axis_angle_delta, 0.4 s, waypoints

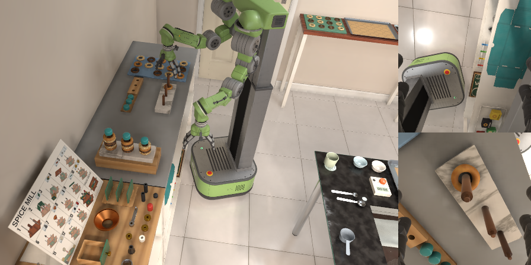R 417 -99 153, 0 0 -100, -66 75 0, 126, tips 19 -75 146, 18 74 146, -18 73 147, -18 -73 147. L 350 457 70, 0 0 -100, 97 -23 0, 126, tips 18 74 147, 18 -74 147, -18 -74 147, -18 74 147. Base. Camera 702 1594 1311, -21 -69 -70, -97 23 7

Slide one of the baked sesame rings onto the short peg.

right position: 0.6 -1.6 -0.2; rotation: -0.10 0.08 -0.99 0.2; gripper: 11.1; thumb: 0.0 1.3 0.1; index: 0.0 -1.1 0.0; middle: 0.0 -1.0 0.0; ring: 0.0 1.0 0.0
left position: 0.0 0.0 0.0; rotation: 1.00 -0.03 0.00 0.1
base: 0.0 0.0 0.0
